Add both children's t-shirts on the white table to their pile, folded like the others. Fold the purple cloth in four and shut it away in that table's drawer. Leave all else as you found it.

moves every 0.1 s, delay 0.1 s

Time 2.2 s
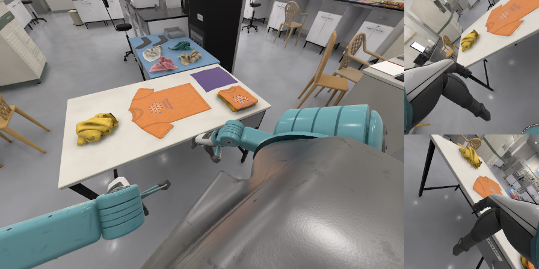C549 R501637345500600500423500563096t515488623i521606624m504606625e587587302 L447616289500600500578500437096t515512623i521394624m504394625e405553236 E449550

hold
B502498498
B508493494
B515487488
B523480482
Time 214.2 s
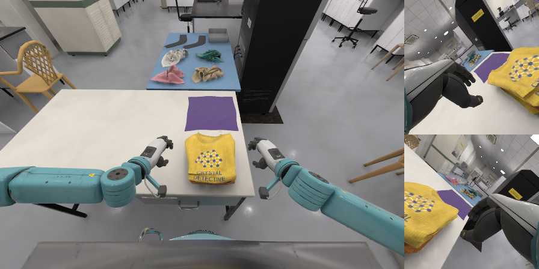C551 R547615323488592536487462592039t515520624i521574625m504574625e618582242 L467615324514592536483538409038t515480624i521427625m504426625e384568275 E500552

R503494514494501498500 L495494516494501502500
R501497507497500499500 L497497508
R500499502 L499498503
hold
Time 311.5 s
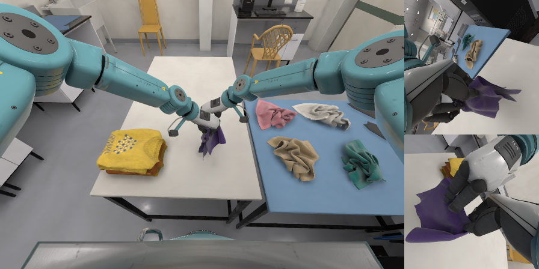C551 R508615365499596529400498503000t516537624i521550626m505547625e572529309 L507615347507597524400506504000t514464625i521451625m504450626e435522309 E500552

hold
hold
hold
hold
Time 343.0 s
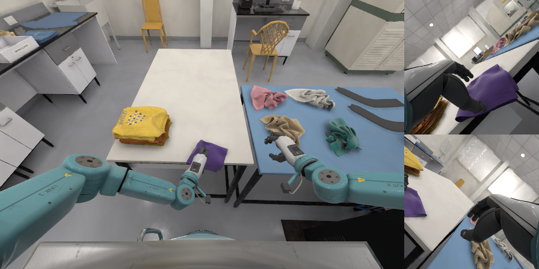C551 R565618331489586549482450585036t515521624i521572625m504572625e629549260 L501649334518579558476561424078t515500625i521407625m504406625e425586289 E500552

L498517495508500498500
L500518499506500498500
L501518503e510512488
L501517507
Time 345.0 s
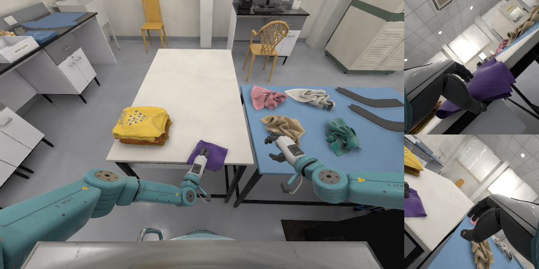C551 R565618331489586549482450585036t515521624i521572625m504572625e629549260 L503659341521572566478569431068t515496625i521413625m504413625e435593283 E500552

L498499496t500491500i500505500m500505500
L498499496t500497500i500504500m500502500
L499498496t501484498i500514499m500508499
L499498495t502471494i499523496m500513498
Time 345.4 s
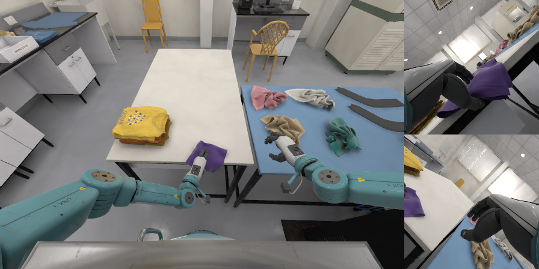C551 R565618331489586549482450585036t515521624i521572625m504572625e629549260 L502659340521572566478570431053t515488625i521420625m504418625e433593282 E500552

L499498495t502470493i499522496m500514498
L498499496t501483495m500512498
L498498498t500495499i500504500m500507500
L498498499t499504502i501499502m500503501
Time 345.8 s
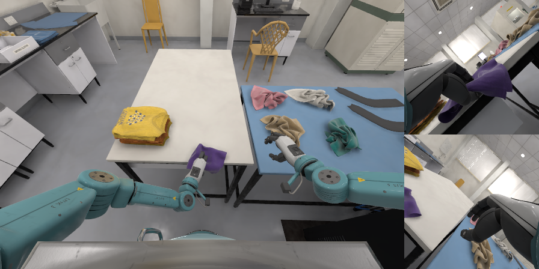C551 R565618331489586549482450585036t515521624i521572625m504572625e629549260 L502658337521572566478569431011t517464620i520441622m504434623e432593282 E500552

L499498498t498508503i501497502
L499495497i501498501m500501501
L499491498i500499501e495495506
L500489501
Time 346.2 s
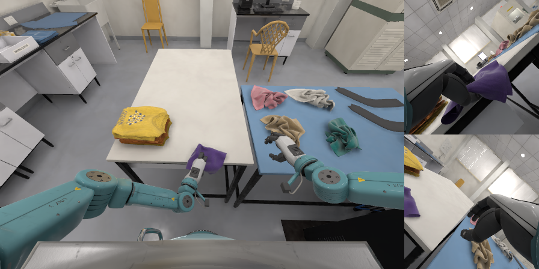C551 R565618331489586549482450585036t515521624i521572625m504572625e629549260 L501657336521572566478569431018t516470623i521439624m504436624e430593282 E500552

L501490502t500501501
L501490503t500507501i500490501m500492501
L501492503t500512501i500485501m500487501
L501496503t500513500i500484500m500485500
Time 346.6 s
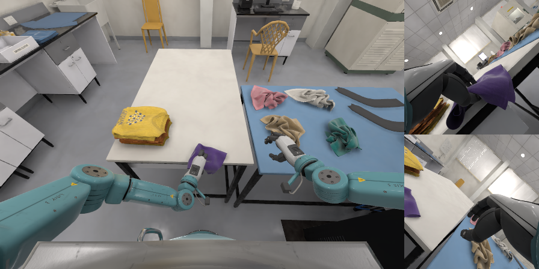C551 R565618331489586549482450585036t515521624i521572625m504572625e629549260 L501652337521572566478569431031t515477624i521430626m504430625e428590285 E500552

Lt500509500m500491500
hold
hold
hold
Lt500493500i500505500m500505500
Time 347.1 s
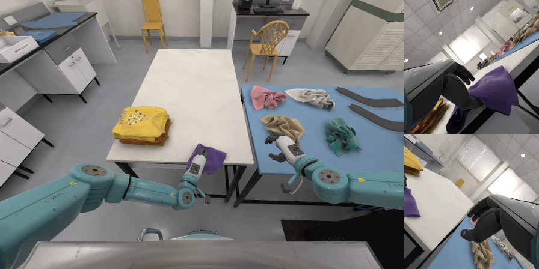C551 R565618331489586549482450585036t515521624i521572625m504572625e629549260 L501652338521572566478569431049t515485624i521421625m504421625e428590285 E500552

L500500501t500494500
Lt500494500m500505500
L501499502t500496500i500504500m500505500
Lt500497500i500504500m500505500
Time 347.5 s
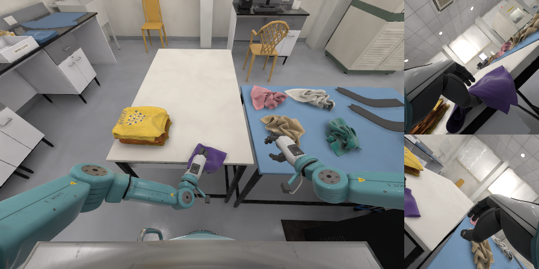C551 R565618331489586549482450585036t515521624i521572625m504572625e629549260 L501652338521572566478569431038t515479624i521426625m504426625e428590285 E500552

L501499502t500497500i500504500m500505500
Lt500497500i500504500m500505500
L500499501t500496500i500504500m500505500
L500499501t500496500i500504500m500505500
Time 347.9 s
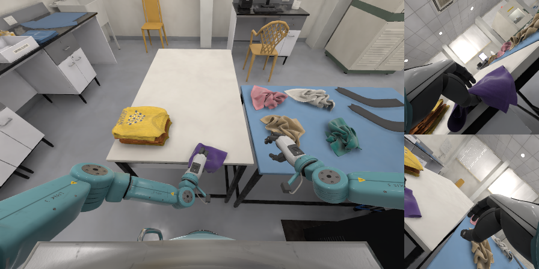C551 R565618331489586549482450585036t515521624i521572625m504572625e629549260 L502651339521572566478569431028t515476624i521431625m504433625e428590285 E500552

L500500502t500496500i500504500m500505500
Lt500496500i500504500m500505500
Lt500496500i500504500m500505500
Lt500496500i500504500m500505500
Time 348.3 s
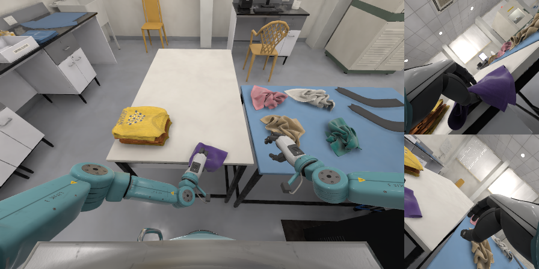C551 R565618331489586549482450585036t515521624i521572625m504572625e629549260 L502651339521572566478569431019t516472624i521435625m504439625e429590285 E500552

Lt500496500i500504500m500505500
Lt499496500i500504500m500505500
Lt499496500i500504500m500506500
Lt500495500i500504500m500506500
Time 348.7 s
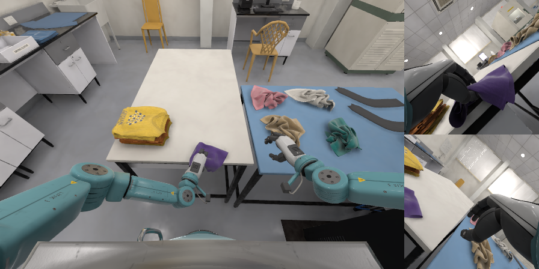C551 R565618331489586549482450585036t515521624i521572625m504572625e629549260 L502651339521572566478569431009t515467624i521440625m504445626e429590285 E500552

Lt500495500i500505500m500506500
Lt500495500i500505500m500506500
Lt500495500i500505500
Lt500494500i500505500
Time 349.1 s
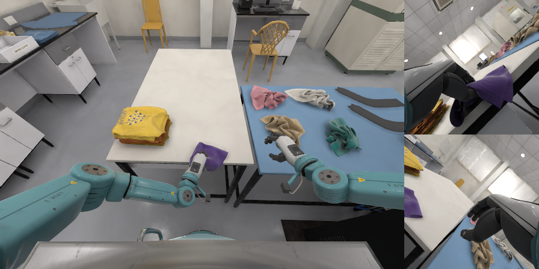C551 R565618331489586549482450585036t515521624i521572625m504572625e629549260 L502651339521572566478569431001t515463625i521445626m504451627e429590285 E500552

Lt500492499i500506499
Lt500497499i500507499
Lt501488497m501506497
Lt502475490i498514494m501510494
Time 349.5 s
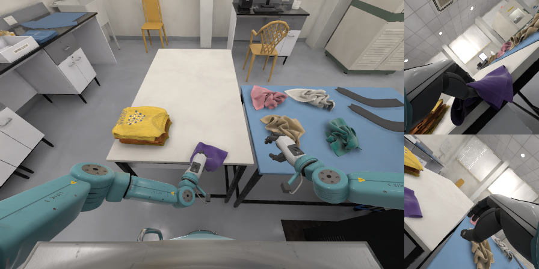C551 R565618331489586549482450585036t515521624i521572625m504572625e629549260 L502651339521572566478569431000t515464626i521448626m504450627e429590285 E500552

Lt504463482i497521489m502514491
Lt505460480i498523488m502515491
Lt505460480
Lm503513492
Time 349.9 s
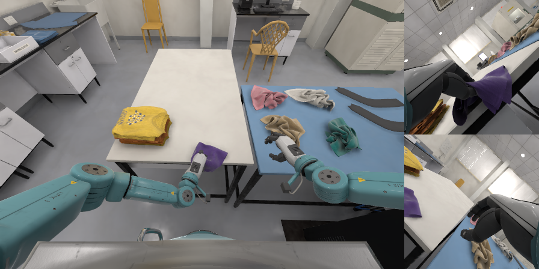C551 R565618331489586549482450585036t515521624i521572625m504572625e629549260 L502651339521572566478569431000t515461625i521449626m503452626e429590285 E500552

hold
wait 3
L501493504497500501500
L501484508493500502500
L501474513489500503500
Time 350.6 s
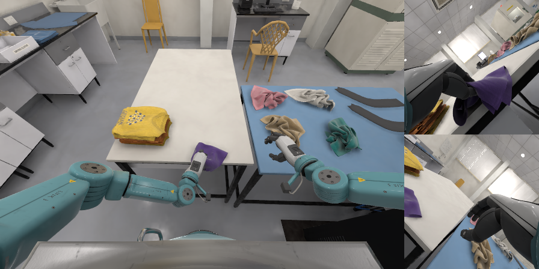C551 R565618331489586549482450585036t515521624i521572625m504572625e629549260 L502649340520574564478567430000t515461625i521449626m503452626e428589286 E500552

L500468514487500504500e486472521
L500463513486500505500e488468523
L501462509485499505500e490468521
L498461506485498504500e491468519
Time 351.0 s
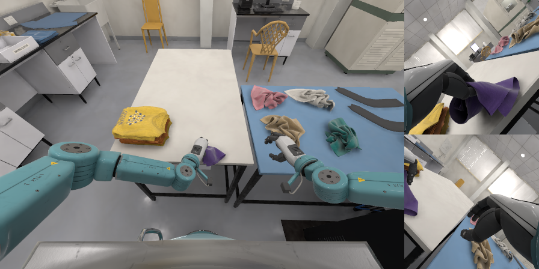C551 R565618331489586549482450585036t515521624i521572625m504572625e629549260 L502636345515586549474551418000t515461625i521449626m503452626e422579294 E500552

L496461505486498504500i498524487e491467517
L493461505487498504500e492467514
L492462504487497504500e492467512
L490462502489497503500e492468510
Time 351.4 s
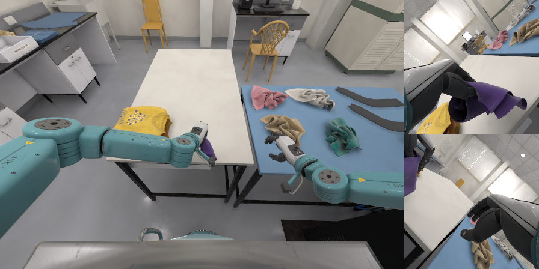C551 R565618331489586549482450585036t515521624i521572625m504572625e629549260 L499618346508595530475531408000t515460625i521448626m503452626e418562302 E500552

L489463500491497502500
L487463499493497502500
L486464497494497502500
L485465494495497501500e488476501
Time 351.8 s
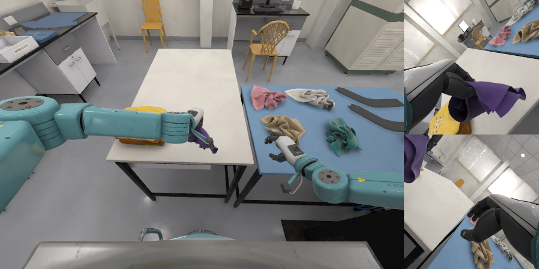C551 R565618331489586549482450585036t515521624i521572625m504572625e629549260 L495604346505598520478521405000t515460625i521448626m503452626e415553304 E500552

L484467492495497501500e488475500
L486473493496497501500e489481499
L490481495497498501500
L494491497
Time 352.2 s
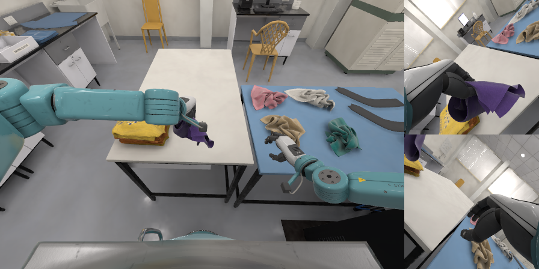C551 R565618331489586549482450585036t515521624i521572625m504572625e629548260 L489592342503599515481515403000t515460625i521448626m503452626e410544304 E500552

L498497499
hold
hold
L500500500
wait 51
B500501500
B499504498
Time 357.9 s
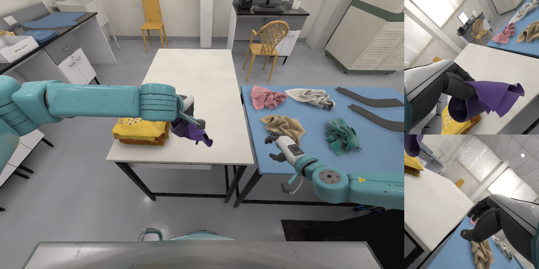C551 R565618331489586549482450585036t515521624i521572625m504572625e629549260 L488590342502599514482514403000t515460625i521448626m503452626e408542303 E500552

B499509494
B498515491
B497521488
B496527486
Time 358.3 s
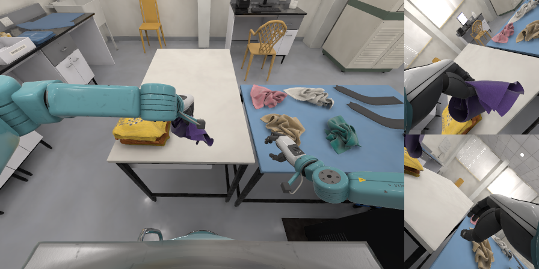C551 R565618331489586549482450585036t515521624i521572625m504572625e630549261 L487590342502599514482514403000t515460625i521448626m503452626e409542303 E500552

B496532483
B496537480
B495542476
B494546474
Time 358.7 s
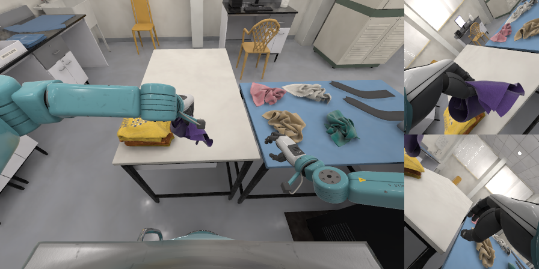C551 R565618331489586549482450585036t515521624i521572625m504572625e631549261 L487590342502599514482514403000t515460625i521448626m503452626e410542303 E500552

B494550472
B494554470
B494558468
B493562466
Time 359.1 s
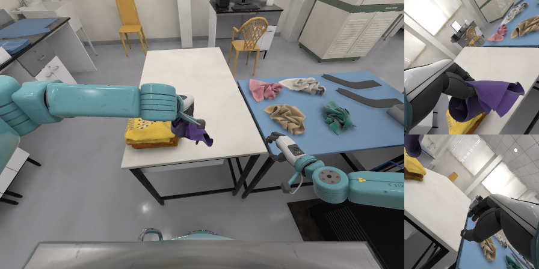C551 R565618331489586549482450585036t515521624i521572625m504572625e632549262 L487590342502599514482514403000t515460625i521448626m503452626e410542303 E500552

B493565464
B493567463
B493568462
B492570461
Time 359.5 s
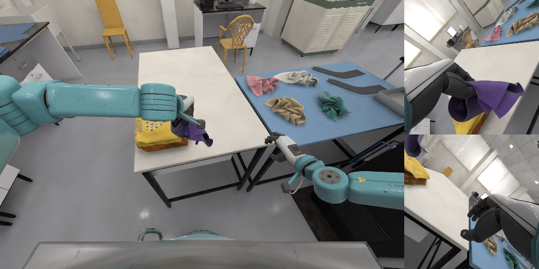C551 R565618331489586549482450584036t515521624i521572625m504572625e633549263 L488590342502599514482514403000t515460625i521448626m503451626e411542303 E500552

B492571460
B492572460
B492573460
B493573460
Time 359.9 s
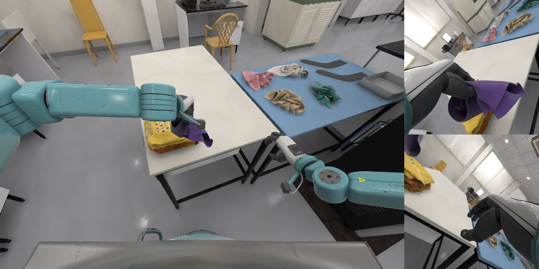C551 R565618331489586549482450584036t515521624i521572625m504572625e633549263 L488590342502599514482514403000t515460625i521448626m503451626e411542303 E500552

B493572460
B492571460
B492569461
B493568463
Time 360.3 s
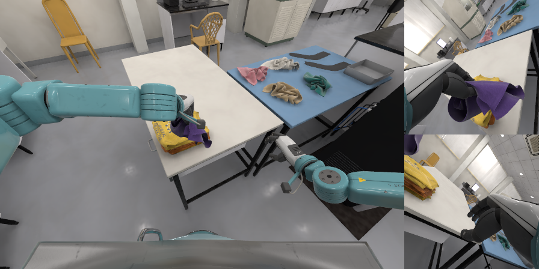C551 R565618331489586549482450585036t515521624i521572625m504572625e633549263 L488590342502599514482514403000t515460625i521448626m503451626e411542303 E500552

B493565464
B493563465
B493559467
B494556469
